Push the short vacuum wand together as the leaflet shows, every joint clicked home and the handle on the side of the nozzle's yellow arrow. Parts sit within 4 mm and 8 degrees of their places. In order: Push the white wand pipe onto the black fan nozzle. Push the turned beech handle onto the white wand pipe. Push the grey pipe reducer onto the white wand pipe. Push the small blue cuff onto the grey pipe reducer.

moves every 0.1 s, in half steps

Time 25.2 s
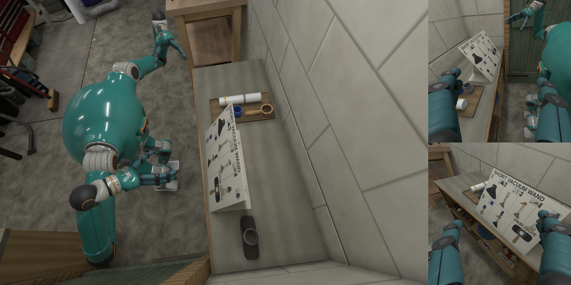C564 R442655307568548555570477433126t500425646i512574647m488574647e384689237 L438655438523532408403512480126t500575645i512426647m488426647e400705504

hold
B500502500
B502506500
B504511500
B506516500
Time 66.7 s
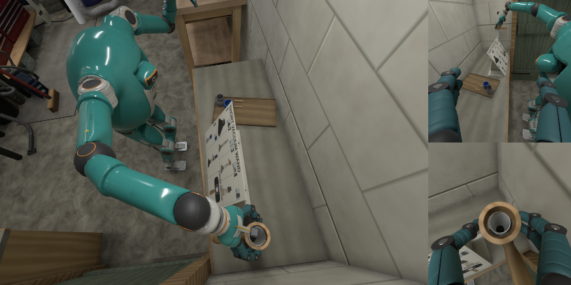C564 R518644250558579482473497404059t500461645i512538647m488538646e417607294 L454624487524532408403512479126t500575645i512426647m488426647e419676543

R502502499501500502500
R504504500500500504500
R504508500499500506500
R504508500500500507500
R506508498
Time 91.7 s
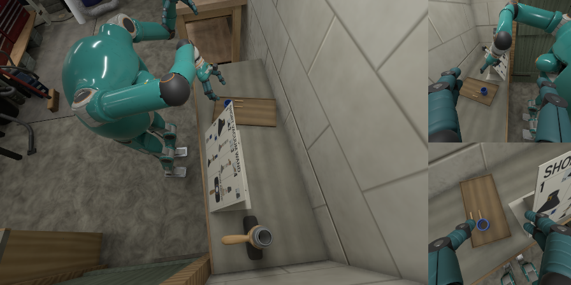C564 R495677407553582477463498407085t500449645i512551647m488550647e466607348 L455624472524532408403512479126t500575645i512426647m488426647e420676528

R506590572502494496500
R509586558
R509580544502496499500
R509570530
R509562518502498499500
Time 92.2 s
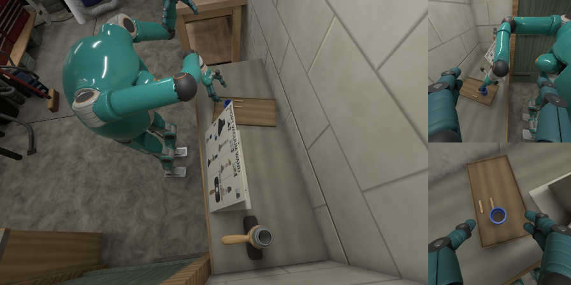C564 R497699421555581480466499406085t500449645i512551647m488550647e467623364 L455624472524532408403512479126t500575645i512426647m488426647e420676528

R510548508
R507534503
R503520501
R503510501
hold
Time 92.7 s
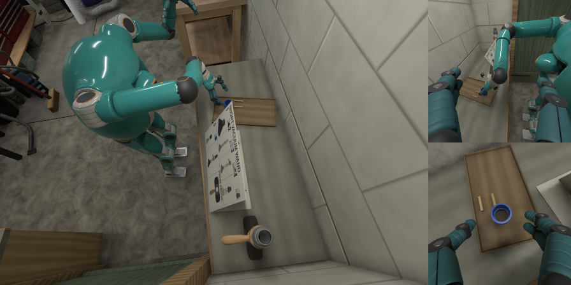C564 R499708423555581480467500406085t500449645i512551647m488550647e467629366 L455624472524532408403512479126t500575645i512426647m488426647e420676528

R500500500
hold
hold
R502504499t500506500i500496500m500496500
R505512497t500507500m500495500
R508522495i500496500
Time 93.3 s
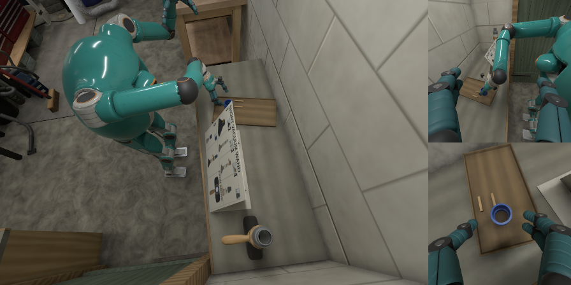C564 R499710422555581480467500406076t500454645i512548647m488547647e467629366 L455624472524532408403512479126t500575645i512426647m488426647e420676528

R513530494t500502500i500495500m500495500
R516534492i500495500m500495500
R516536492i500495500m500495500
R515536493t500502500i500495500m500495500
R513532494t500504500i500495500m500495500
